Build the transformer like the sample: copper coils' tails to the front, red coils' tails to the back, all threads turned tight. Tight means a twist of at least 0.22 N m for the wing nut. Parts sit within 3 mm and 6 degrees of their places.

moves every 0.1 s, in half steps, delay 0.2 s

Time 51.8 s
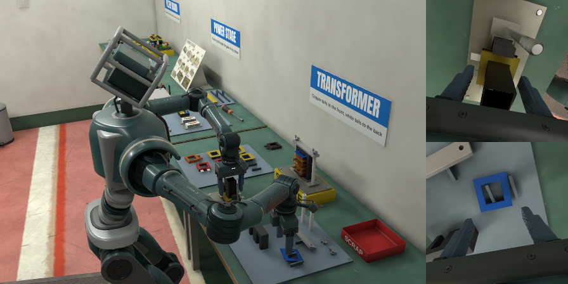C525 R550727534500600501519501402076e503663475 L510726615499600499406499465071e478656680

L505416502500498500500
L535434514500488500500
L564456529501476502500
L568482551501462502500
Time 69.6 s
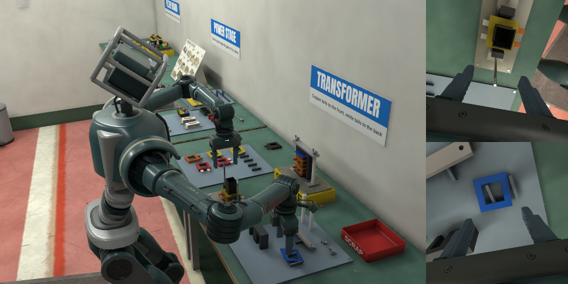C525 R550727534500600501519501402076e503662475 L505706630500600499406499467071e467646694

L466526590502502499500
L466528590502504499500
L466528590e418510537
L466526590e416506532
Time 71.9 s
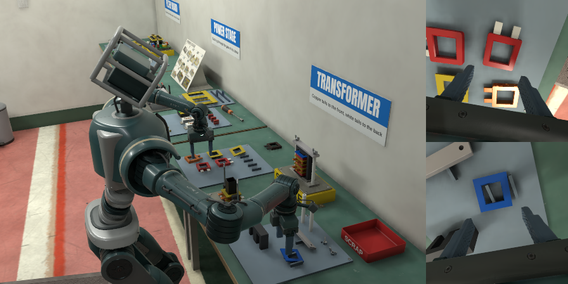C525 R550727534500600501519501402076e503662475 L480731697500600499404500473071e410657718

L500514500
L499528498
L499536498
L499538498
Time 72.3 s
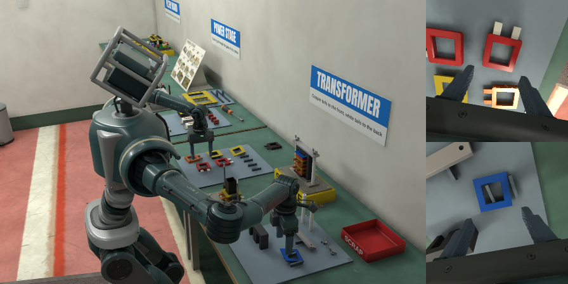C525 R550727534500600501519501402076e503662475 L479733697500600499404500473071e411657718

L499532498
L500524500
L500512500
hold
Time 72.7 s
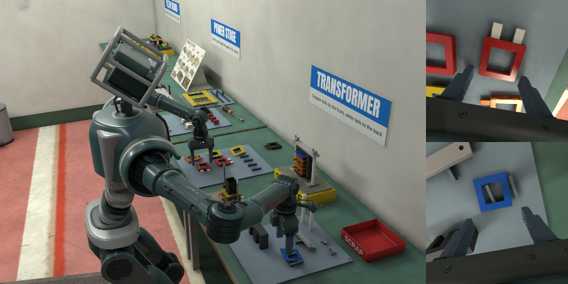C525 R550727534500600501519501402076e503662475 L479740696500600499404499473071e412659718

hold
L500500500500500500475
hold
hold
hold
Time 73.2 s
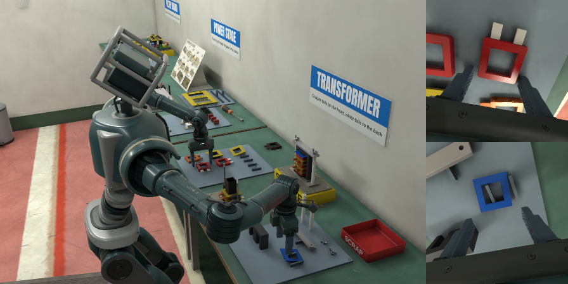C525 R550727534500600501519501402076e503662475 L479741696500600499404500473068e413660718

hold
hold
L500482500e496488501
L500458500500496500500
L503434497500486500500
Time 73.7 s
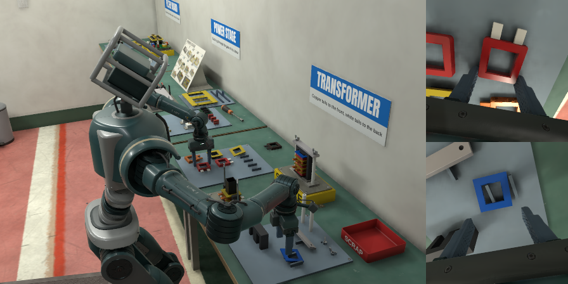C525 R550727534500600501519501402076e503662475 L479741696500600499404500473058e413660718

L504418488500476500500
L510422464500466500500
L519432437500460500500
L525442420500456500500
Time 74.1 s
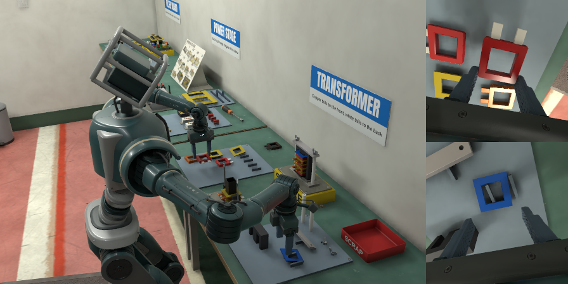C525 R550727534500600501519501402076e503662475 L480728695500600500407500463058e410656718

L526452415500454500500e562480496
L527458413500454500500e572478492
L528462410498456501500e580478485
L528464410498456501500e580478480
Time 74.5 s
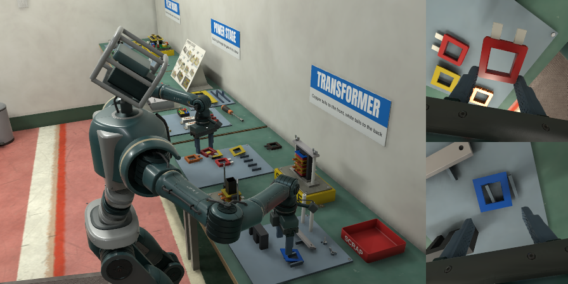C525 R550727534500600501519501402076e503662475 L484715679500600500424500435058e421653717

L528464410500454500500e584476473
L528462410499454498500e582474467
L528464410497456499500e578470462
L528464410498456501500e577470456
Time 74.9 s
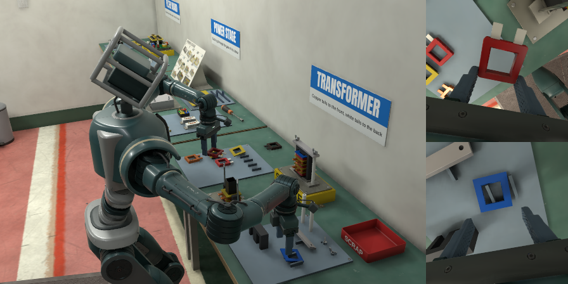C525 R550727534500600501519501402076e503663475 L490706659499600500450500413058e439647713

L529464408500454500500
L527468408500454500500
L527474408499452498500
L529494408499450498500
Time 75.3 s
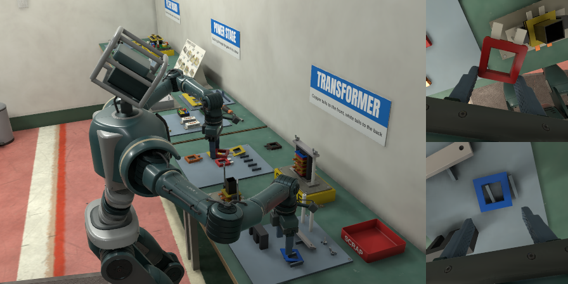C525 R550727534500600501519501402076e503662475 L497698639499600500482500402058e457641702

L527518413500452500500
L520548435498460501500
L512566459497470499500
L506560483499482498500
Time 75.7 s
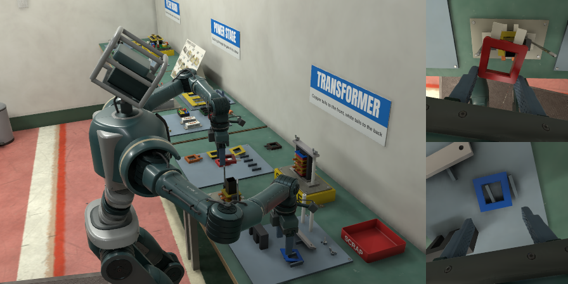C525 R550727534500600501519501402076e503662475 L502697618499600500519500402058e472638686

L502542495499490498500
L500520500
hold
L500500500
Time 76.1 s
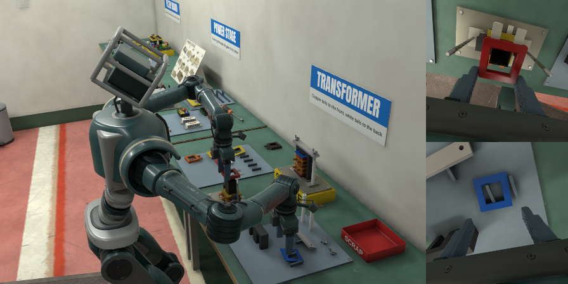C525 R550727534500600501519501402076e503662475 L504709612499600499535500406058e477643681

hold
hold
L501506502502500499500e501496497
L503514501e502496495
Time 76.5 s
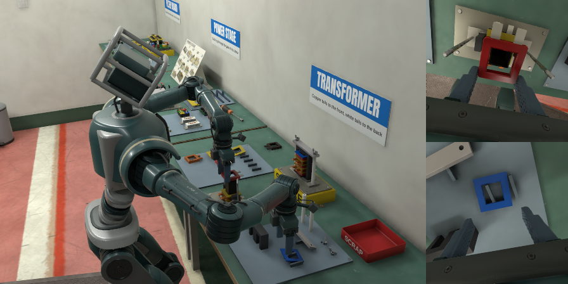C525 R550727534500600501519501402076e503662475 L504710612500600499535499406058e477644681

L502516499e503504497
L500518500
L498530501
L500542500
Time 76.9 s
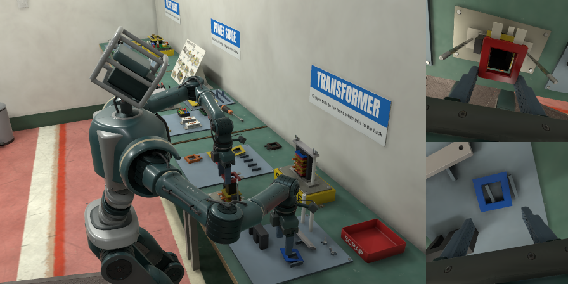C525 R550727534500600501519501402076e503662475 L504713612500600500535500406058e477644681

L499546498
L500544500
L500532500
L500520500500500500510
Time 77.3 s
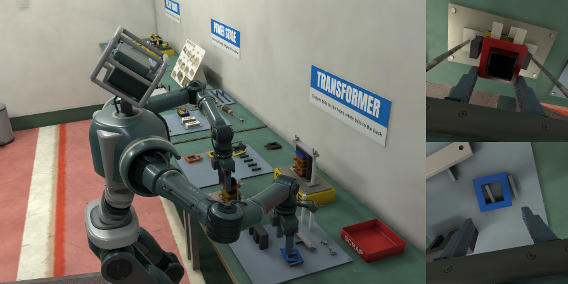C525 R550727534500600501519501402076e503662475 L504721613500600500535500406058e478649680

L500510500
hold
hold
hold
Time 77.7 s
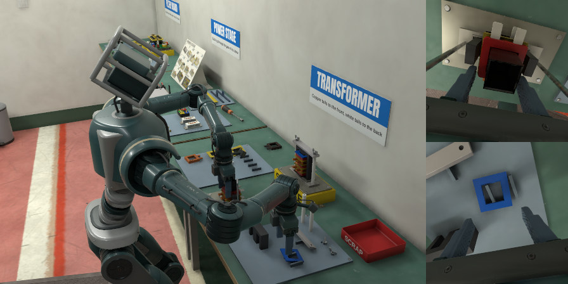C525 R550727534500600501519501402076e503662475 L504726612500600500535500406068e479652680

hold
L500480500
L500460500
L500440500
L500424500
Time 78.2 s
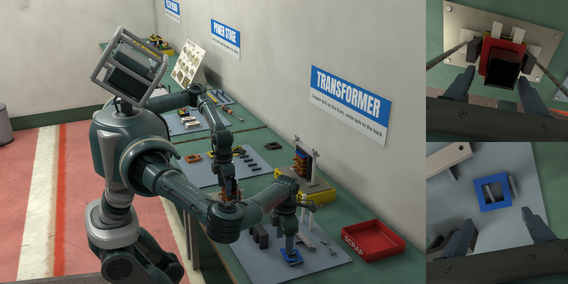C525 R550727534500600501519501402076e503662475 L504723612500600500535500406068e478651680

L499410503
L498408511
L495430544
L491462578
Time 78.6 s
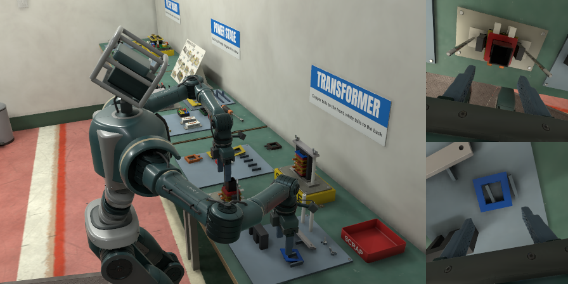C525 R550727534500600501519501402076e503662475 L504706613500600500535500406068e477642681

L489488596
L489502600501500502503e435502565
L489512600
L489514600
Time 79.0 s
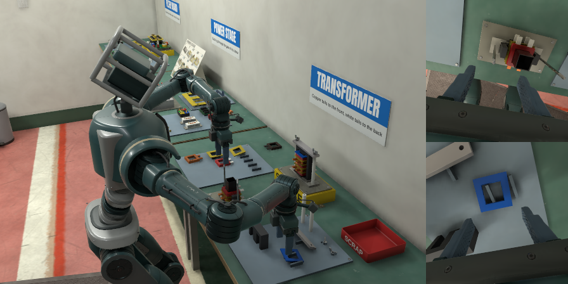C525 R550727534500600501519501402076e503662475 L502698630500600500535500406068e467639693

L489516600
L489516602
L489516602
L489516600
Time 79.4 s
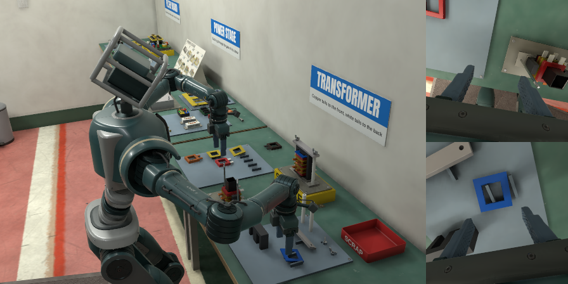C525 R550727534500600501519501402076e503662475 L500701653499600500535500406071e451642706

L488516599502500499503
L490516598e441510520
L491516600501500502500e448508515
L489516600e453508511
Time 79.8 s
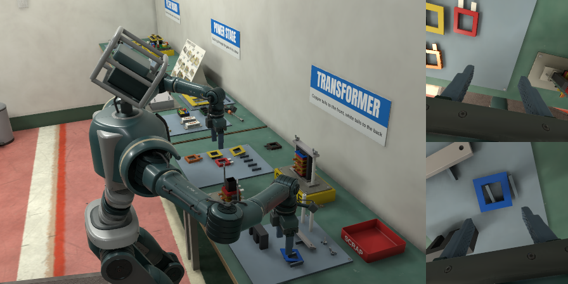C525 R550727534500600501519501402076e503662475 L498705675500600500535500406074e436646714

L489520600
L490522598
L489534596
L490546587500498500503
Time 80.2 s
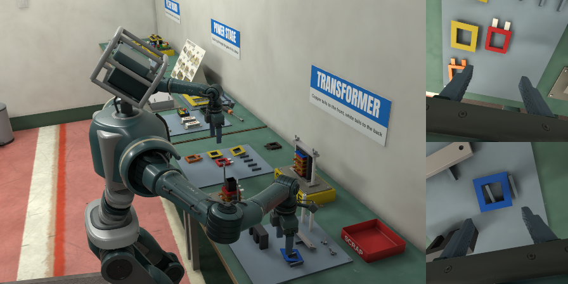C525 R550727534500600501519501402076e503662475 L496709698499600500535500406074e425648716

L494558569
L494566552502500499500
L496558529
L498542511
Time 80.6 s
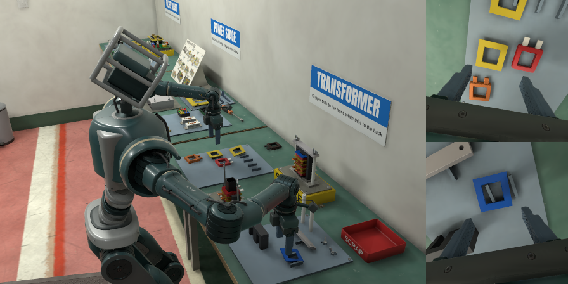C525 R550727534500600501519501402076e503662475 L494721715499600500535500406077e421653717

L501520502
hold
hold
L501512497
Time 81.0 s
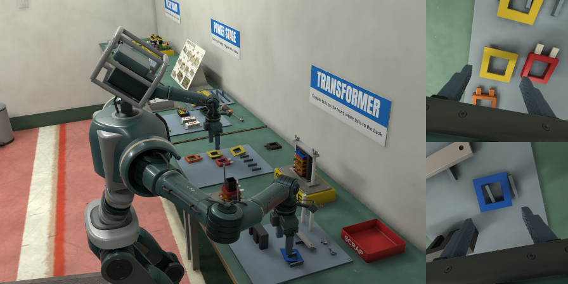C525 R550727534500600501519501402076e503662475 L494728718499600500535501406077e422655717

L502526499
L500536500499500498500
L500540500
L500534500
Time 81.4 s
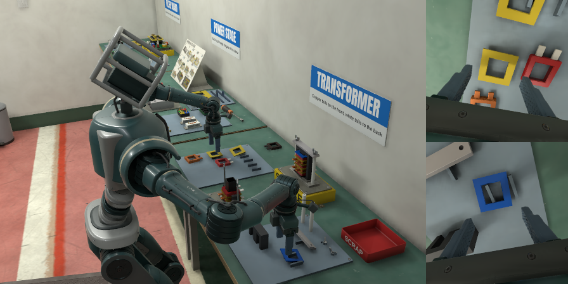C525 R550727534500600501519501402076e503662475 L494732718499600500535500406077e422656717

L501526497
L499514498e506496500
L500504500
hold
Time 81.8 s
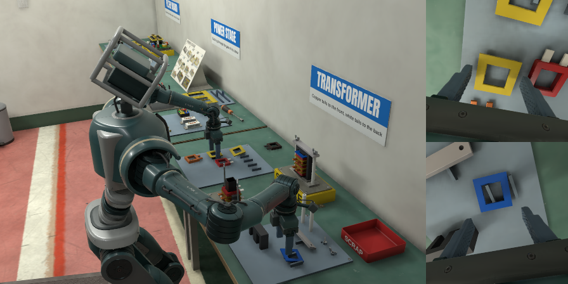C525 R550727534500600501519501402076e503662475 L494739718500600500535500406077e424659717

L500500500500500500474
hold
hold
hold
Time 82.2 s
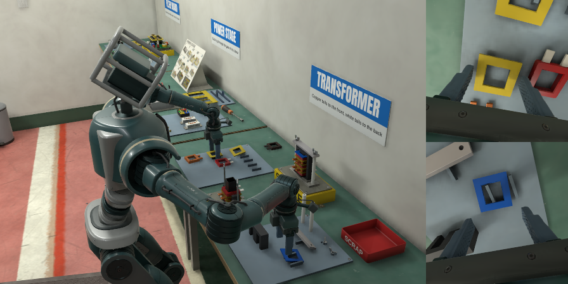C525 R550727534500600501519501402076e503662475 L494739718500600500535500406069e424658717

hold
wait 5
L499500503
hold
hold
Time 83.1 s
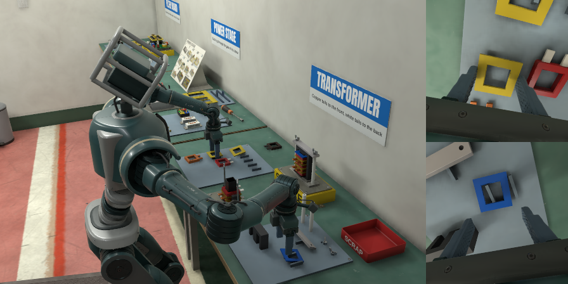C525 R550727534500600501519501402076e503662475 L494739718500600500535500406061e424658717

hold
L500480500
L502460495
L513454467
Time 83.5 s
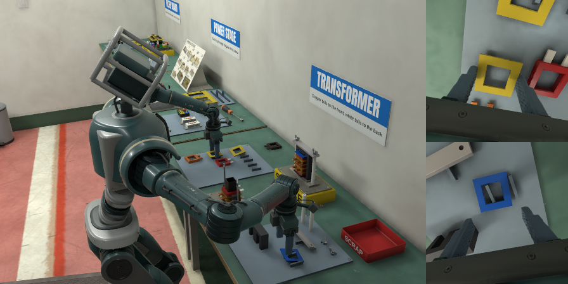C525 R550727534500600501519501402076e503662475 L494739718500600500535500406061e424658717

L524456438
L534462419
L538468409
L537474405
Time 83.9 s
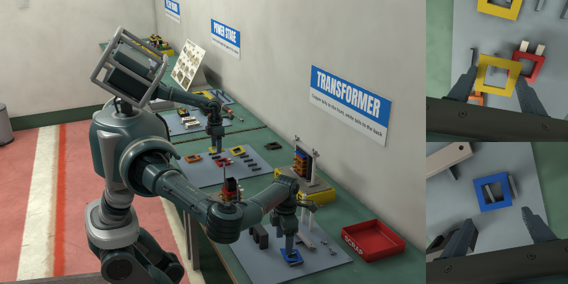C525 R550727534500600501519501402076e503662475 L497729709500600500535500406061e425655717

L537476405e556486485
L537476405e559484480
Re500502500 L537476405e562486477
L537474407e566488471
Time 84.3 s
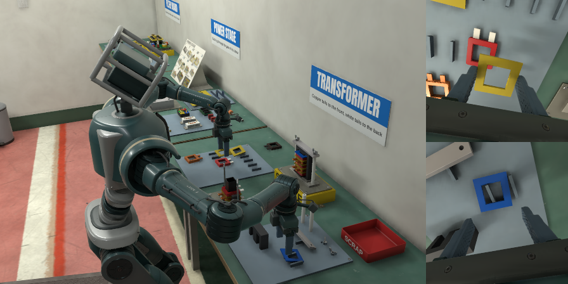C525 R550727534500600501519501402076e503662475 L505722687500600500535500406061e436653714

L537474407
L537478405
L539474404
L537476407
